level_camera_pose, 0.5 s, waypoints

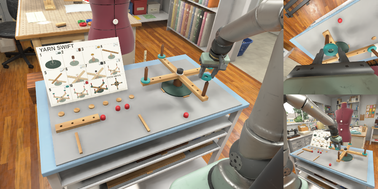R 324 486 772, -2 96 27, -100 -1 -5, 47. Base. Camera 714, 3 62 78, 100 -5 0
R581621443498596527400499495047 B500500500

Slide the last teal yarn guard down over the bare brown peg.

R585625443498597526400499496037
